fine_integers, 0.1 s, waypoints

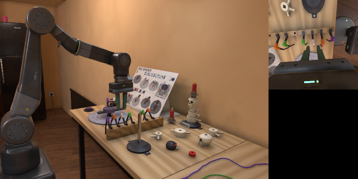R 500 -93 130, 0 -3 -100, -100 1 0, 24. Base. Camera 20 -908 427, 55 81 -22, 83 -56 2
49983,-9307,12988,21894,-22219,292,2380,0,0,0

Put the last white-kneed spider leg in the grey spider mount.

49867,-10055,12417,21875,-22139,370,2380,50,-53,4
